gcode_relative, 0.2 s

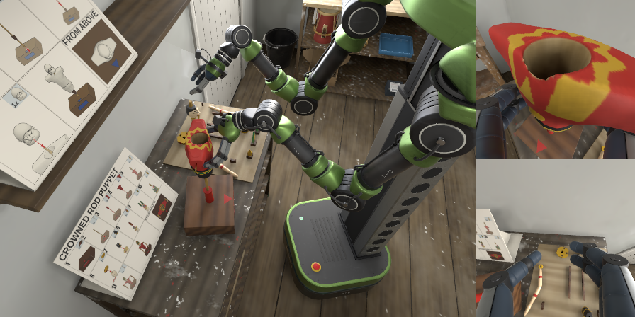R 600 -328 1099, 68 -19 -71, -26 -97 0, 43, tips 0 -31 146, 12 30 146, -12 30 147. L 602 -10 1094, 79 35 -50, 40 -91 -1, 78, tips 0 49 145, 12 -48 146, -12 -45 147. Base. Camera 560 616 1877, -7 -60 -80, -99 15 -4

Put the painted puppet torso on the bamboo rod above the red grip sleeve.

T1 G91 G1 X0.0 Y0.0 Z0.0 A0.0 B0.0 C0.0 S42.8
T2 G91 G1 X0.3 Y0.5 Z-38.8 A0.0 B0.0 C0.0 S63.0
